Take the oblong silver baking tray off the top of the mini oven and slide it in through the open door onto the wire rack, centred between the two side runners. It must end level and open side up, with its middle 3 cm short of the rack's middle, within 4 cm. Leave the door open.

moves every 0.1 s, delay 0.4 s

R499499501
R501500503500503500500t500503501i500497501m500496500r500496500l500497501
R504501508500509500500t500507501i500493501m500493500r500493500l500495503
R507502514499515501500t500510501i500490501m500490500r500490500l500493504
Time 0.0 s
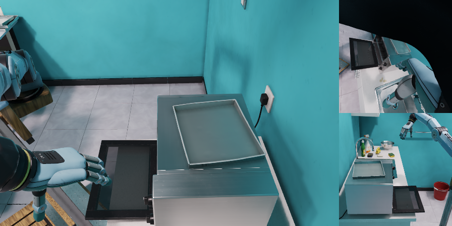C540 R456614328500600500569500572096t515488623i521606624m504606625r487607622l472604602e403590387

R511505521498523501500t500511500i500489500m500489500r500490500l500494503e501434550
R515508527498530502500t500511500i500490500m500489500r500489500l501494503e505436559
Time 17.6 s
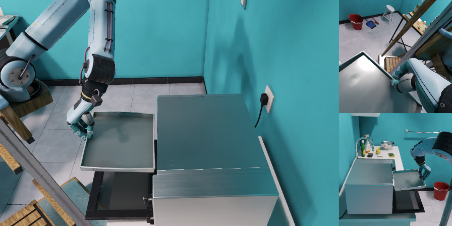C540 R436669420517598495404516476000t516541624i522553626m504551624r488548622l472549609e438575518

R547515501500500494500
R542516501500500493500m499489494
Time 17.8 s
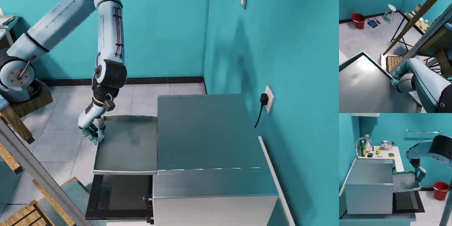C540 R445673420519598495405517475000t516541624i522553626m504551624r488548622l472549609e442579517

R537517501501500493500
R529518501501500494500
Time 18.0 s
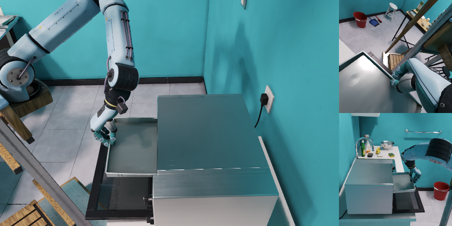C540 R455675420521598495405519475000t516541624i522553626m505551624r488548622l472549609e444582516

R521519501500500497500m503493497
R512518501500500501500
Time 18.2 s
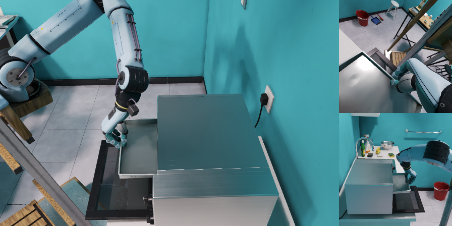C540 R463678420523597495405521475000t516541624i522553626m506551624r488548622l472549609e447585515

R506517500500500504500
R502512500500500504500m500491495
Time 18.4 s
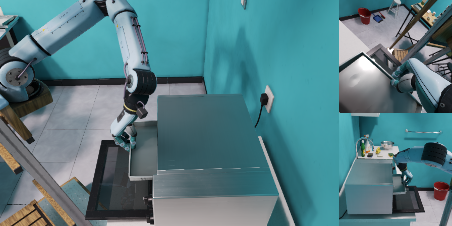C540 R470681420527596495406525476000t516541624i522553626m502550624r488548622l472549609e449587513

R500507500m500490494
hold
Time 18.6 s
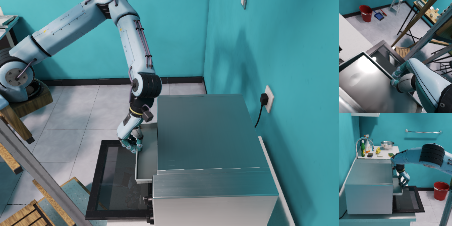C540 R475685420529596496407527476000t516541624i522553626m502550624r488547621l472549609e450589512

hold
hold
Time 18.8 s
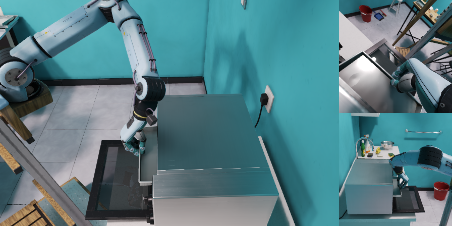C540 R476688420527596495406525476000t516541624i522553626m505551624r488548622l472549609e452593511

R499499500t500522490i498485494m499495497r500498499
R500498500501500498500t499500500i499500500m499500500r500500501
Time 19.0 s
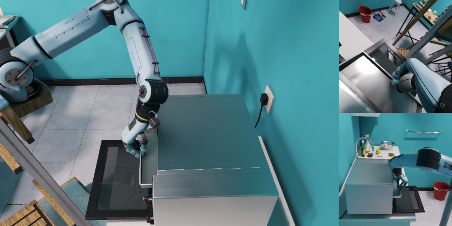C540 R477690420524597495406523476000t516541624i522553626m504550624r488548622l472549609e453595511

R504498500503500494500t500499500i500501500r500501500l500501500
R508497500504501489500m500501500
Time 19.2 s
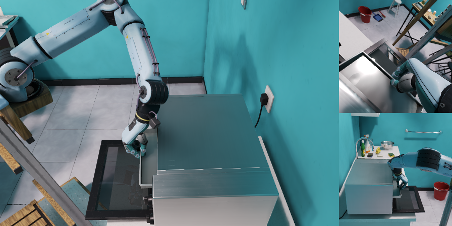C540 R477690420524597495406523476000t516541624i522553626m506551624r488548621l472549609e453595511

R512496500506502484500t500500499i501500500r500501499l500502500
R515496500507503481500i500501500m501502500r500502500l500502500
R516495500507503479500t500497499i500505499m501505500r500505500l500505500e491472480
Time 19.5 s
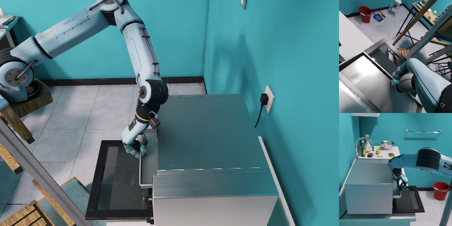C540 R477690420525597496406523476000t516540624i521554626m505551624r488548622l472549609e453595511

R516495500507503479500t499492500i500511499m500509501r500512500l500512500
R516495501507503479500t499486500i500516498m499512501r500516501l500515500
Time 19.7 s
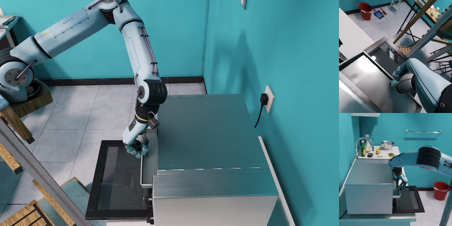C540 R478690420530595498407528477000t516538624i521555626m505552624r488549622l472550609e453592509

R515496501506503480500t499487500i499512499m499512500r500511500
R514496501505503483500t499493500i499505500m499510500r500510500l500509500
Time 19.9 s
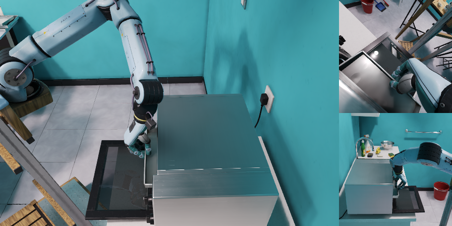C540 R482689420540592501410539479002t516537624i522556627m505553624r488550622l472551609e452587506

R511497501504502486500m499507500r500506499l500507500
R509497500503502488500m499503501
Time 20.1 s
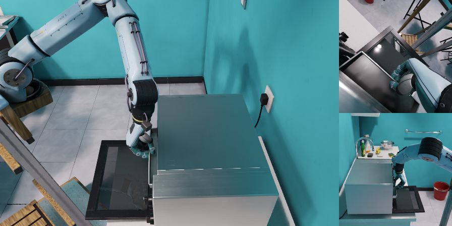C540 R485689420551586504415551483008t516535624i522560626m506557624r488554622l472555609e450583503

R507498500503502489500m500500501
R507498501503502489500m500499500
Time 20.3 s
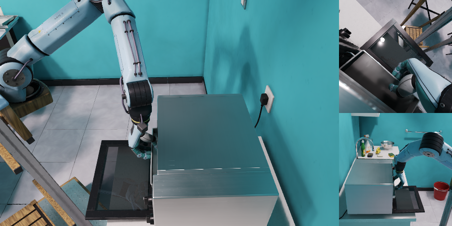C540 R488688421561579506422561486027t515526624i521570625m505565625r488564622l472565609e448578499

R507498500503502490500
hold
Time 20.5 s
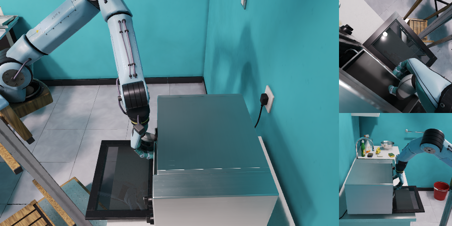C540 R491687421568573507427568489032t515523624i521571625m504570625r488568622l472569609e447575496

R501498500
R499498501500500499500
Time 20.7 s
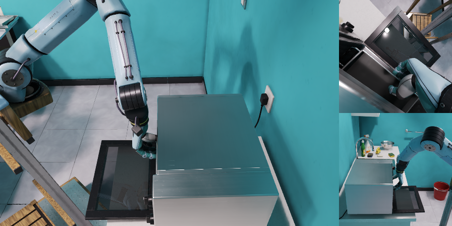C540 R493687421572569507432573491032t515523624i521571625m504571626r488570621l472572609e446573493

hold
hold
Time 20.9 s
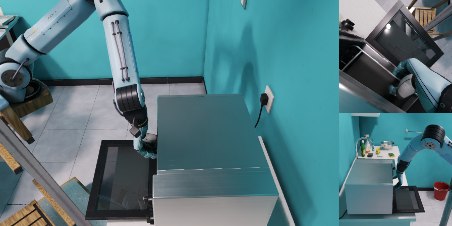C540 R494687421577564507437577493032t515523624i521571625m504570625r488570621l472572609e445572491

R499499500
hold
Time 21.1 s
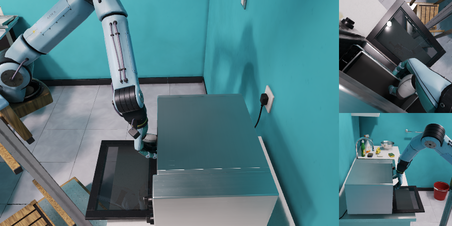C540 R495686421578562507438579494032t515523624i521571625m504570625r488570621l472572609e445571490

hold
R500499500i500499500
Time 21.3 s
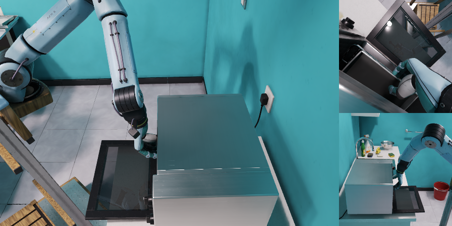C540 R495686421578562507439579494032t515523624i521571625m504570625r488570621l472572609e445571490

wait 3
R492496500499500504500t500498500i500502500m500502500r500503500l500503500
R484493499499500510500t500494501i500507500m500506500r500506500l500507500
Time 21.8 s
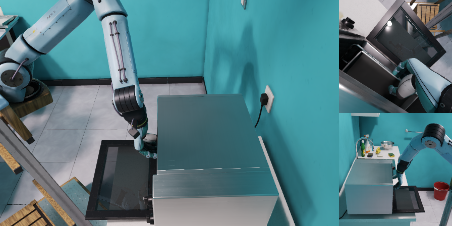C540 R495686421578562507439579494032t515523624i521570625m504570625r488570621l472572609e445571490

R474487500498499516500t500491501i500510500m500509500r500509500l500509500
R467481499498499520500t500489500i500511500m500511500r500511500l500511500
R462469499497497522500
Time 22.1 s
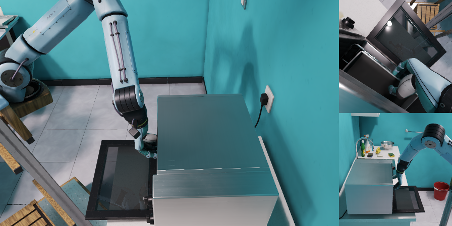C540 R495686421578562507439579494031t515523624i521570625m504570625r488570621l472572609e445571490

R459458498497494522500e489495525
R459451499497492521500
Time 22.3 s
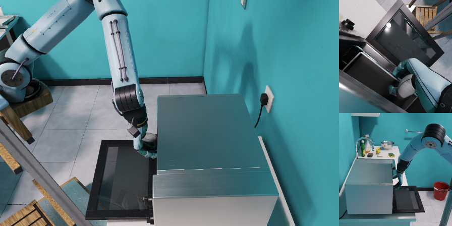C540 R493686421576565507435576494035t515522624i521572625m504572625r488573621l472575609e445571491

R460451499497492520500
R466458499497493517500
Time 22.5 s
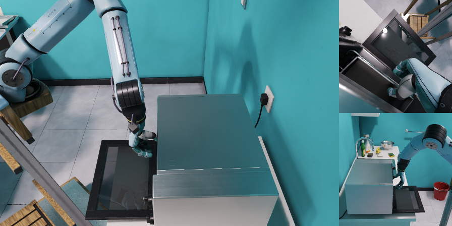C540 R488683421568573507427568492048t515515625i521579626m504579625r488579621l472581610e444571495

R473467499497495513500
R484480500
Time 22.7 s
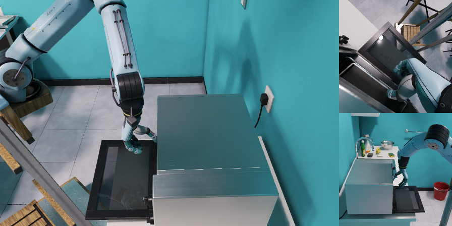C540 R481677420558581507419558489056t515511624i521583625m504583625r488583621l472586609e442570499

R492490500499498503500
R497496500500499501500
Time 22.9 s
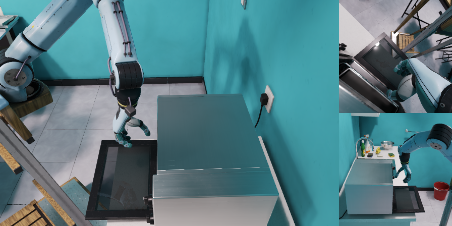C540 R474669420548588508414548484057t515511624i521583625m504583625r488584621l472586609e440568502

hold
hold
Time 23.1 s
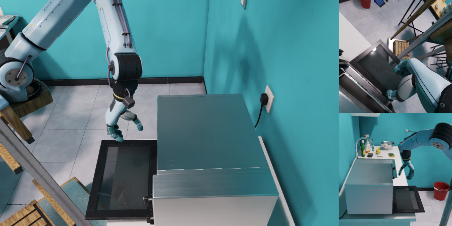C540 R469663420540591508411540480057t515511624i521583625m504583625r488584621l472586609e438567505

hold
hold
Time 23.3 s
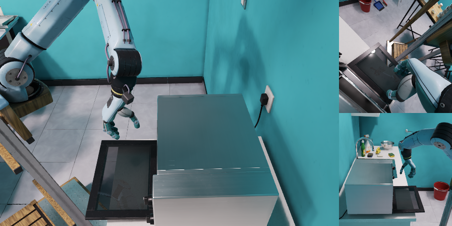C540 R467661420537593508410538479057t515511624i521583625m504583625r488584621l472586609e437567506

hold
hold
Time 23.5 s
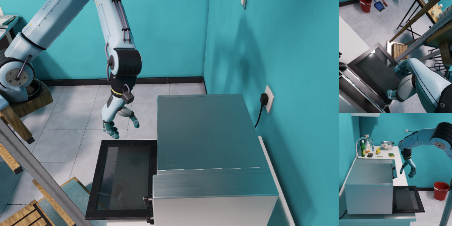C540 R467661420537593508410538479057t515511624i521583625m504583625r488584621l472586609e437567506

hold
hold
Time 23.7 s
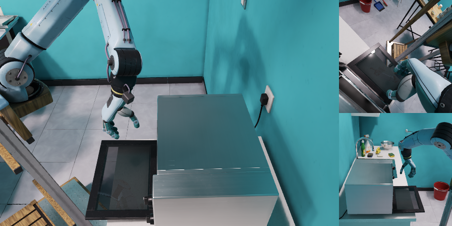C540 R467661420537593508410538479057t515511624i521583625m504583625r488584621l472586609e437567506

hold
hold
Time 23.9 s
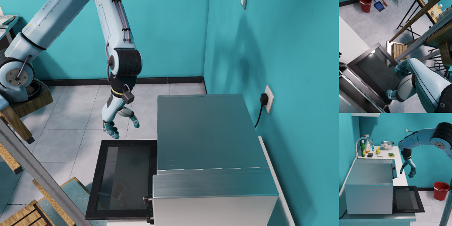C540 R467661420537593508410538479057t515511624i521583625m504583625r488584621l472586609e437567506

hold
hold
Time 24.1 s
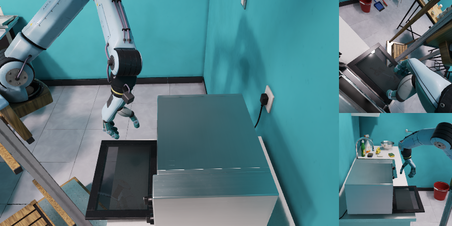C540 R467661420537593508410538479057t515511624i521583625m504583625r488584621l472586609e437567506

done
